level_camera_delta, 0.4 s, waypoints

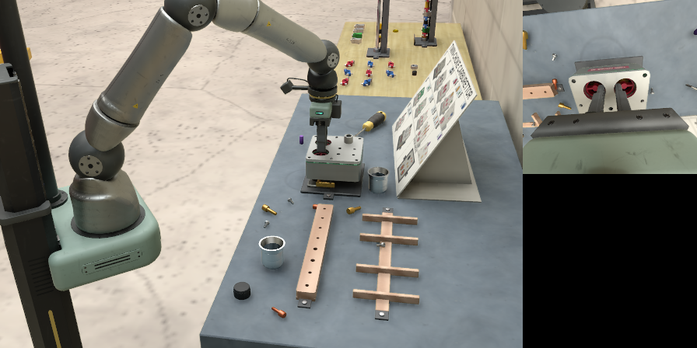R 125 651 1378, 0 100 0, 20 0 98, 19. Base. Camera 746, -2 47 88, 100 4 0

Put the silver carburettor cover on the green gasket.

R501502499500500500515 B500500500
